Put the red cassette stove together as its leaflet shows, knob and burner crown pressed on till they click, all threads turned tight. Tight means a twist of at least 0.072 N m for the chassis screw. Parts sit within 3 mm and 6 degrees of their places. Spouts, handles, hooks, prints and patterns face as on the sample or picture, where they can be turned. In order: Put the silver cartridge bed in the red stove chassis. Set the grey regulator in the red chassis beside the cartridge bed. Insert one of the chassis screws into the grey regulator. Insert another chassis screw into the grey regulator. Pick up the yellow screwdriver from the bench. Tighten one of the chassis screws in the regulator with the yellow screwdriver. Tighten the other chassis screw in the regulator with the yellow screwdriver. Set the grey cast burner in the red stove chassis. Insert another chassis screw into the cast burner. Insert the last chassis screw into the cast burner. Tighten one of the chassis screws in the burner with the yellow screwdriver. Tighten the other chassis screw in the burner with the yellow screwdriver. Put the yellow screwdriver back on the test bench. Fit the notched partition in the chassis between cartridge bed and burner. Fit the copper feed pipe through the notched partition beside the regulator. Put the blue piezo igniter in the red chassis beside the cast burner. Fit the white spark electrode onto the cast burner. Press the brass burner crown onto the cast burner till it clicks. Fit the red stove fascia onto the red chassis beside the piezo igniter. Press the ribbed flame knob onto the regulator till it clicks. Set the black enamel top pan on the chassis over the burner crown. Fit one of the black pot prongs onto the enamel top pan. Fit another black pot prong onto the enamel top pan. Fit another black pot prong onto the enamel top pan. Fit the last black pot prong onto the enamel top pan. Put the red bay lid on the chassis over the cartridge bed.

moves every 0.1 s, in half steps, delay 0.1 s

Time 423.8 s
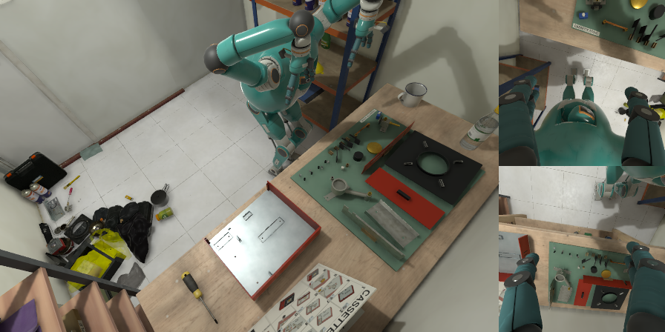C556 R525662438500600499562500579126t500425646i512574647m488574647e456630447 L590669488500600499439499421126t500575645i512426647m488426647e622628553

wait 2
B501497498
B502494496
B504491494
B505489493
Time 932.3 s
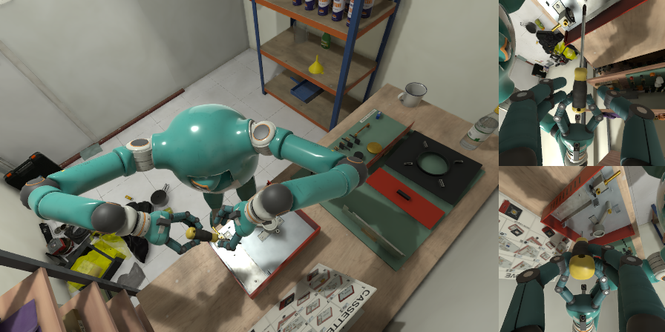C556 R438674309565576505492501600022t500479645i512516646m488519646e333644333 L458674310430571494508500400046t500532646i512470647m488469647e553670349

hold
R500500500
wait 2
L496510501
L489522504499502503500
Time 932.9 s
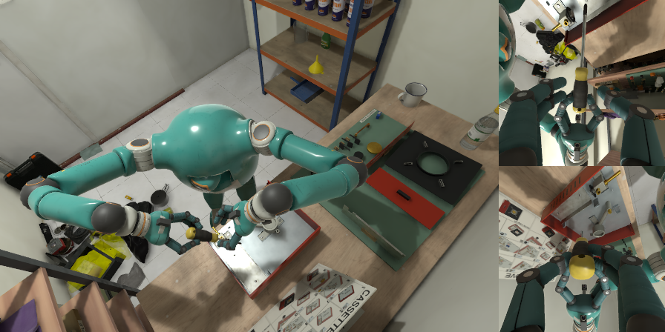C556 R438674309565576505492501600022t500479645i512516646m488519646e333644333 L458674311430571494508500400046t500532646i512470647m488469647e553670349

L482530502
L477532501499500503500
L475528500
L474526498
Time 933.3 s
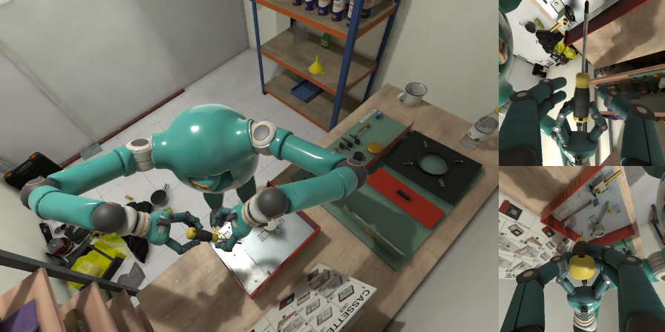C556 R438674309565576505492501600022t500479645i512516646m488519646e333644333 L453680311429570494508499400046t500532646i512470647m488469647e553673348

L479520499
L485514499
L494508500
hold
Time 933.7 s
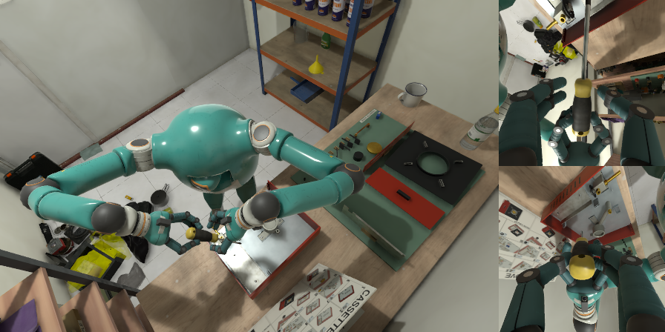C556 R438674309565576505492501600022t500479645i512516646m488519646e333644333 L449684311428570494508499400046t500532646i512470647m488469647e551674346

hold
hold
Lt500495500i500505500m500505500
hold
Lt500495500i500505500m500505500
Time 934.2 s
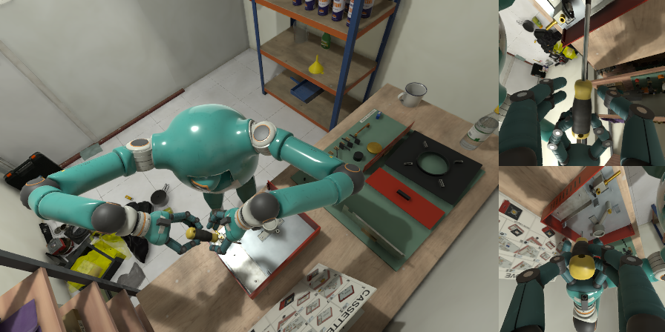C556 R438674309565576505492501600022t500479645i512516646m488519646e333644333 L449684311428570494508499400044t500531646i512470647m488470647e552674346

Lt500495500i500505500m500505500
Lt500495500i500505500m500505500
Lt500495500i500505500m500505500
Lt500495500i500505500m500505500
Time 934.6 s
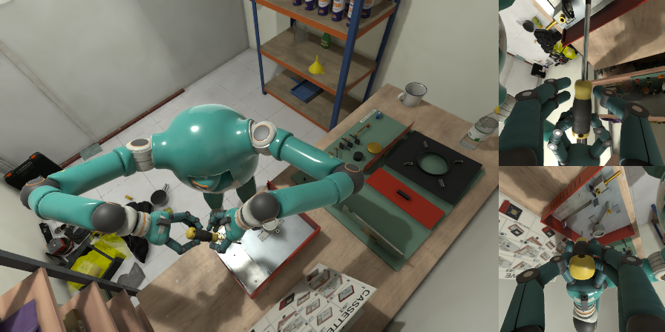C556 R438674309565576505492501600022t500479645i512516646m488519646e333644333 L449684311428570494508499400030t500524646i512478647m488477646e552674346

Lt500495500i500505500m500505500
Lt500500499i500506500m500505500
Lt500501500i500506500m500505500
Lt500492498i500504498m500504499
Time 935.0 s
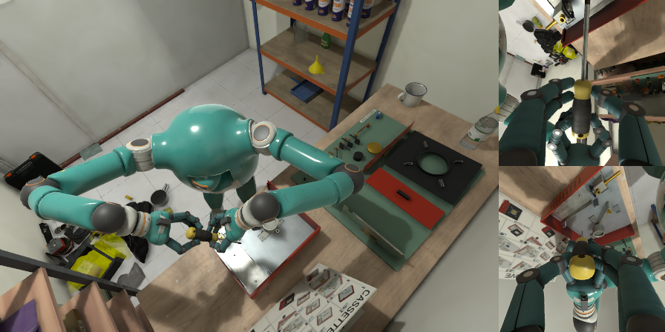C556 R438674309565576505492501600022t500479645i512516646m488519646e333644333 L449684311428570494508499400023t500522646i512482647m488482647e552674346

Lt500479492i500512495m500511496
Lt500469485i500520491m500519492
Lt500468483i500523489m500522490
Li500524489m500523490
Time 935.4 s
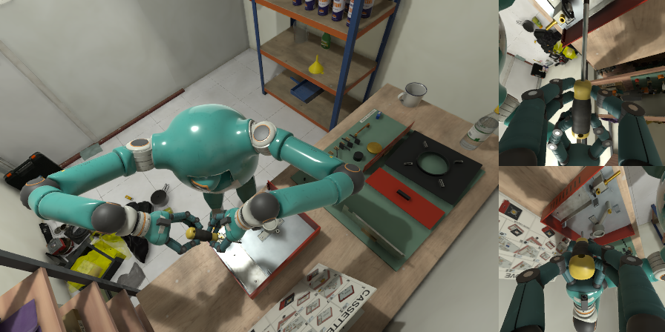C556 R438674310565576505492501600022t500479645i512516646m488519646e333644333 L449684311428570494508499400019t500519645i512483647m488483646e552674346

Lm500523489
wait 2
Rt500520492i500483493m500483494
Rt500501500i500499500m500499500
Rt500499500i500501500m500501500
Rt500498500i500503500m500503500
Rt500497500i500503500m500503500
Rt500493500i500511500m500508500
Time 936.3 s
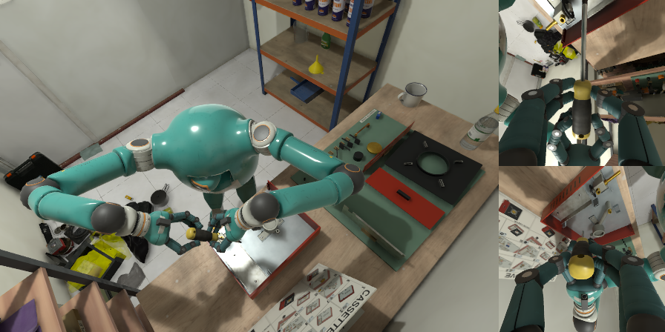C556 R438674309565576505492501600028t500475645i512519646m488522646e333644333 L449684311428570494507499400018t500519645i512483646m488483646e551674346

Rt500486500i500519500m500514500
Rt500490500i500515500m500512500
Ri500508500m500507500
hold
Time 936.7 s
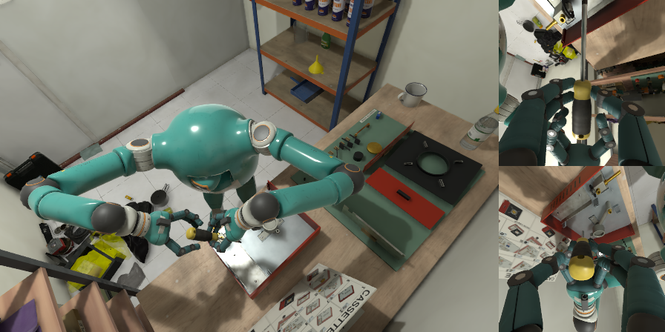C556 R438674309565576505492501600053t500464645i512535647m488535646e333644333 L449684311428570494508499400018t500519645i512483646m488483646e552674346

hold
hold
R497496499
R489488499
R481478500
